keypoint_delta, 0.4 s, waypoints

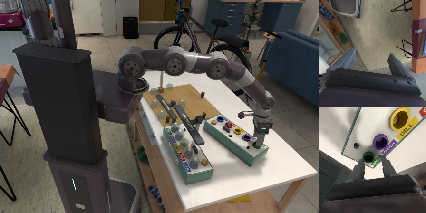R 516 704 752, 18 98 -3, 15 0 99, 49. L -655 507 1197, 0 100 0, -98 0 22, 94. Base. Camera 803, 4 58 81, 100 -6 0

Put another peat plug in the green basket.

R470490660521497505501498507 L500500501500501500500501500
